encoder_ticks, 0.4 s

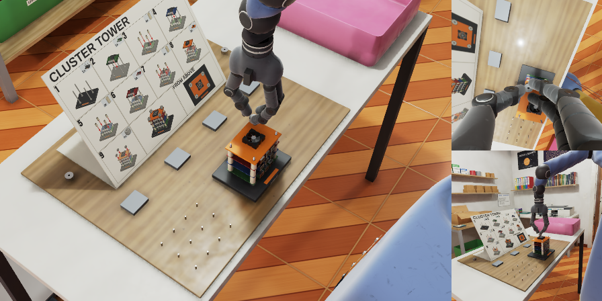R joints 129 28 -118 127 -63 21 -25, 592 -74 149, 1 1 -100, -85 -52 -1, 3, tips 0 -13 177, 15 12 178, -15 13 178. Torso joints 555. Camera -79 463 1088, 51 -35 -78, -57 -82 0
3511,2364,706,3489,1335,2292,1759,3,0,-13,177,15,12,178,-15,13,178,555

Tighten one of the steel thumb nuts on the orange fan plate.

3526,2359,685,3492,1363,2297,1260,3,0,-14,177,15,12,179,-15,12,178,555
